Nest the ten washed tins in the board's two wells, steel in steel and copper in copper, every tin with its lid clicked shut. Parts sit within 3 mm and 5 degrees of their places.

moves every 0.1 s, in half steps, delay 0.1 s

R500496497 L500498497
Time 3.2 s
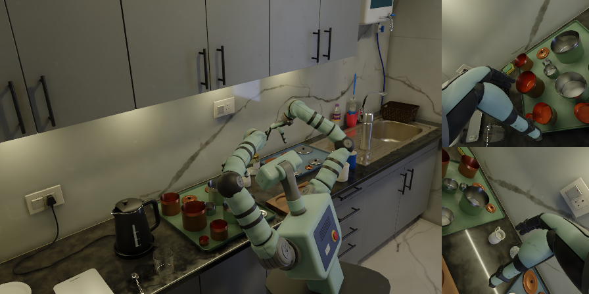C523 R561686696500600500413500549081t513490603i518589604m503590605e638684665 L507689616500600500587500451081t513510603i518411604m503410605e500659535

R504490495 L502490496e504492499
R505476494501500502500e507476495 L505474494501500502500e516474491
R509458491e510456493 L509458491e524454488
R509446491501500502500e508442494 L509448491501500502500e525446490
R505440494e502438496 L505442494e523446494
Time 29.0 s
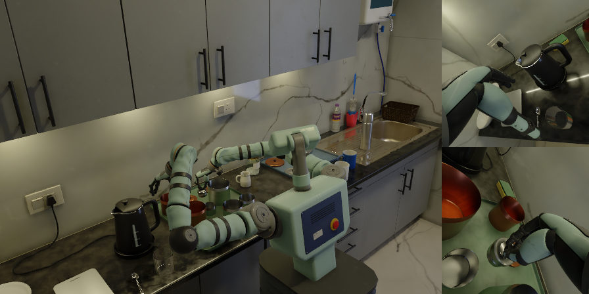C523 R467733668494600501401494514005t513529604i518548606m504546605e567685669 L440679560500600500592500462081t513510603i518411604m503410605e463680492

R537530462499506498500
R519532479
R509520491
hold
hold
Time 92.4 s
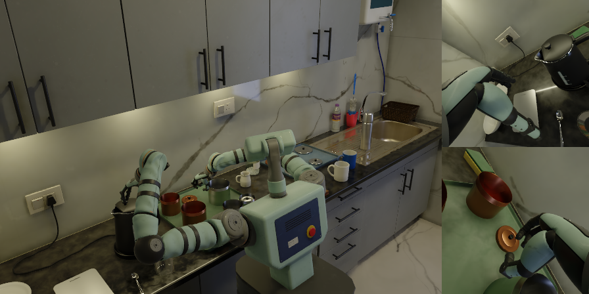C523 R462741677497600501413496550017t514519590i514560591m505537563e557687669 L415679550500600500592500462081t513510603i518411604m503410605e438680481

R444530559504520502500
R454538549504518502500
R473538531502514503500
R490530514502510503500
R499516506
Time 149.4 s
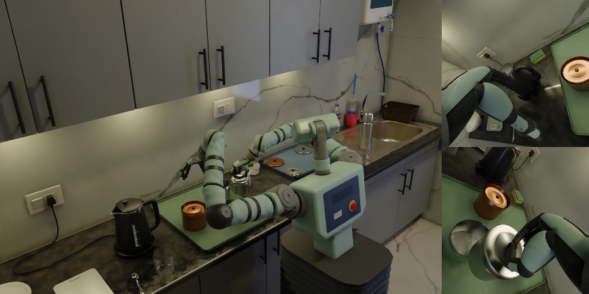C523 R511716655496600501400496504003t514527590i515548592m505537553e598673700 L467679590500600500593500462081t513510603i518411604m503410605e490680521

R459526448500490503500
R478532469
R494530487500496503500
R502516496
R504502499
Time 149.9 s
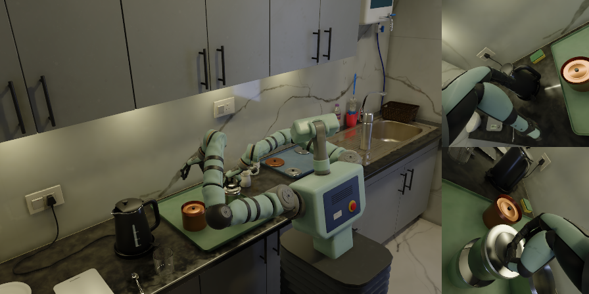C523 R502724645495600500400495497003t514527590i515548592m505537553e586678693 L467679590500600500593500462081t513510603i518411604m503410605e490680521

hold
hold
hold
hold
R503504500
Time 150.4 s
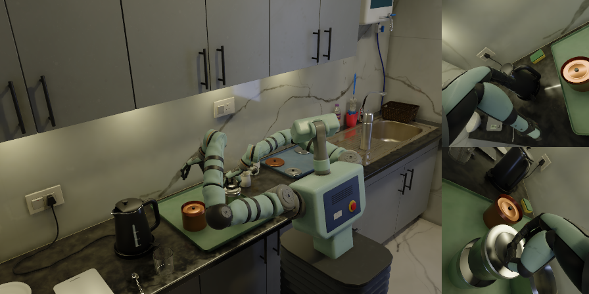C523 R502724645494600500400494497003t514527590i515548592m505537553e586679693 L467679590500600500593500462081t513510603i518411604m503410605e490680521

R500514500
R502530499
R504544499e493524500
R503552500e494528502
R503552500500500500500
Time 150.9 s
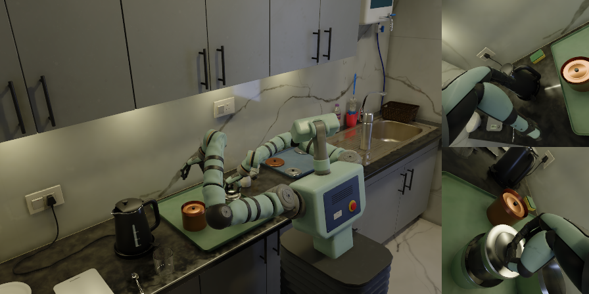C523 R502733645494600500400494497003t514527590i515548592m505537553e585682693 L467679590500600500593500462081t513510603i518411604m503410605e490679521

R504548499
R504540499
R504532499
R503522498
R502514499
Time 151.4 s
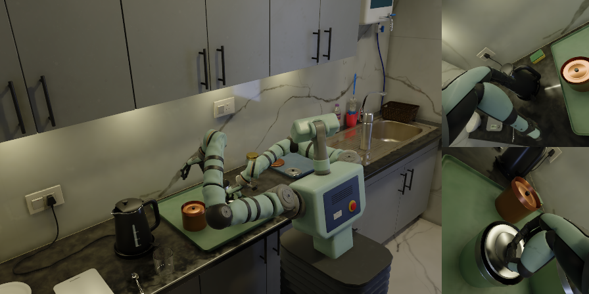C523 R502746645495600500400495497003t514527590i515548592m505537553e584691694 L467679590500600500593500462081t513510603i518411604m503410605e490680521

R503508500
R504502499
R504498499
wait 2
Rt501510495i502490494
Rt501500500i500499500
Rt500499500i500501500
Rt500498500i500502500
R503494500t500498500i500502500
R503492500t500497500i500503500
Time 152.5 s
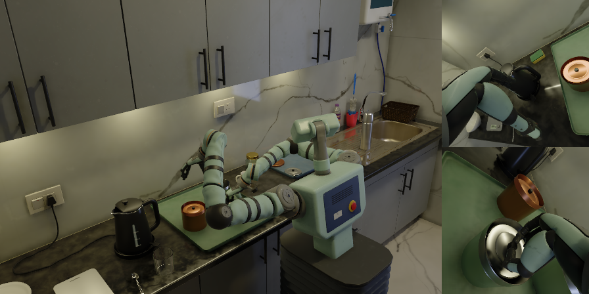C523 R502748645495600500400495497005t514526590i515549592m505537553e584693694 L467679590500600500593500462081t513510603i518411604m503410605e490680521

R502488499t500492500i499510499m500499503
R503482498t500493501m500499506
R504476499t500496500m500499506
R503470500m500500505
R503466500m500500504
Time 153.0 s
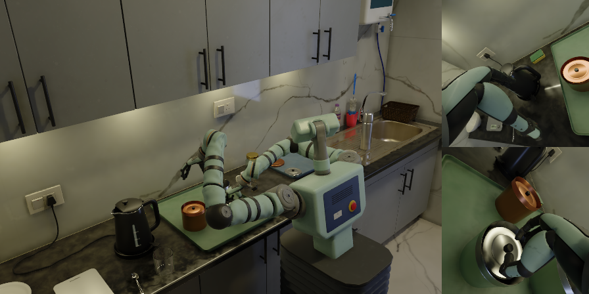C523 R502745645495600500400495497017t514518591i514559591m505536558e584690694 L467679590500600500593500462081t513510603i518411604m503410605e490680521

R503468500t500501500
R502480499
hold
hold
R504496499
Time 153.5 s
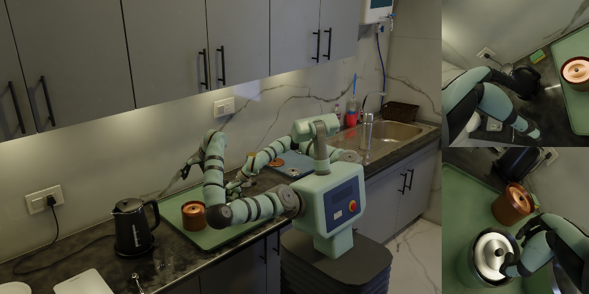C523 R502739645495600500400495497017t514519591i514560591m505536562e585687693 L467679590500600500593500462081t513510603i518411604m503410605e490680521

R506496501
R514498512
R527498528500504500500
R544500549500512500500
R559502566500518500500
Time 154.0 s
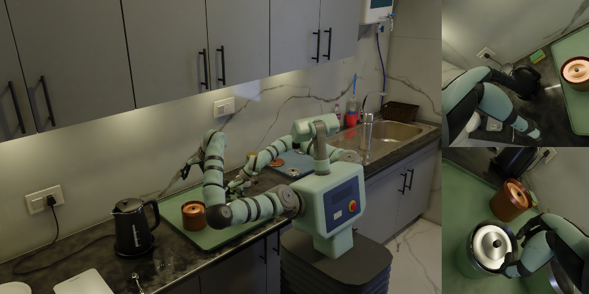C523 R506739649494600500400494500017t514519591i514560591m505536562e588687696 L467679590500600500593500462081t513510603i518411604m503410605e490680521

R568502577500522500500
R573502580500524497500
R573502580500524497500
R572500582502524499500
R572502582499524498500
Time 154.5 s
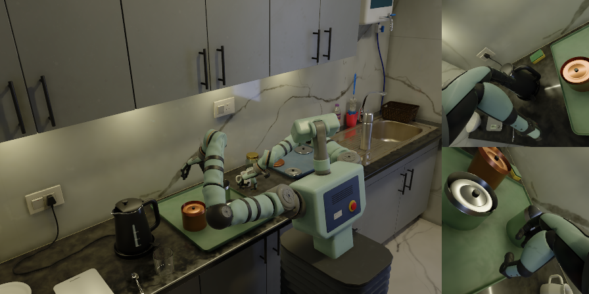C523 R524740671494600501402494521017t514519591i514560591m505536562e607685708 L467679590500600500593500462081t513510603i518411604m503410605e490680521

R573502583499526498500
R573502583502526499500e582490516
R573502583502524499500
R573502583500524497500
R573502583500524497500
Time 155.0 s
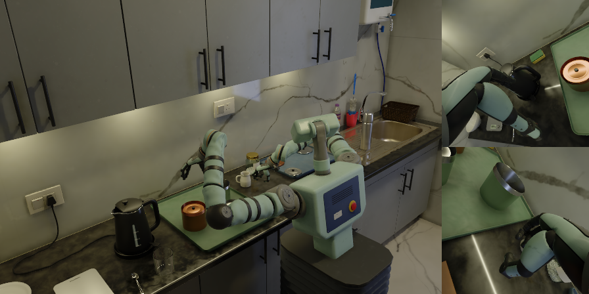C523 R543741694495600502410494543017t514519591i514560591m505536562e631684715 L467679590500600500593500462081t513510603i518411604m503410605e490680521

R572502582502524499500
R572502582500526500500
R572502582500526500500
R572502582502524499500
R572502582502524499500
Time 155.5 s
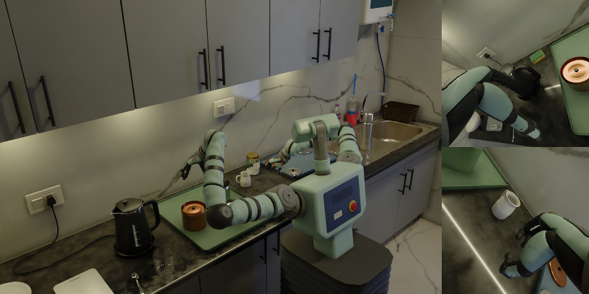C523 R563743718495600503423495563017t514519591i514560591m505536562e653684713 L467679590500600500593500462081t513510603i518411604m503410605e490680521

R572502582502524499500e551494482
R570502583500524500500e543494482
R569502581500524500500e537496484
R571504580502524499500
R570506578502524499500
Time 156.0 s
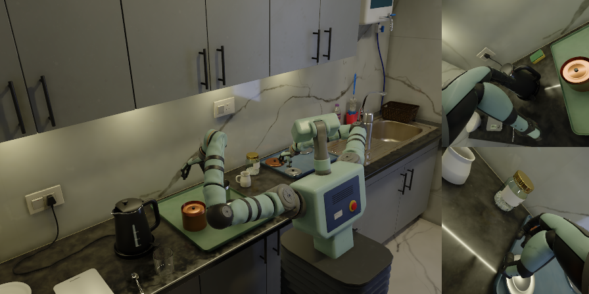C523 R582744741497600504439495579017t514519591i514560591m505536562e668683708 L467679590500600500593500462081t513510603i518411604m503410605e490680521

R566516573500524500500
R558524565500522500500
R538532544502516499500
R519530521502512499500
R507516507
